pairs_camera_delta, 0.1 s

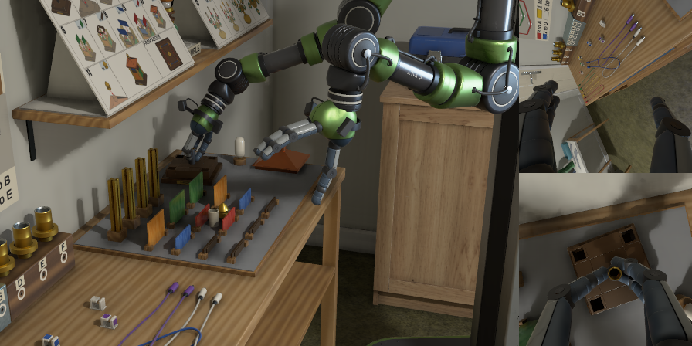R -179 -43 2057, -37 78 50, 41 -35 84, 6, tips 0 -4 140, 12 16 148, -12 22 148. L 56 2 1370, -63 77 -2, 64 54 55, 126, tips 0 75 145, 12 -74 147, -12 -74 147. Base. Camera 790, 0 -93 -37

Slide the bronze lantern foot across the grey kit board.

R: position x=-2 y=+8 z=-16 rotation rx=-1.2 ry=+0.5 rz=+0.1 grip=-6 thumb thumb_x=+0 thumb_y=+12 thumb_z=-8 index index_x=+0 index_y=-24 index_z=-11 middle middle_x=+0 middle_y=-29 middle_z=-10 | L: position x=+0 y=+1 z=-1 | base forward=+0 left=+0 turn_left=+0.0
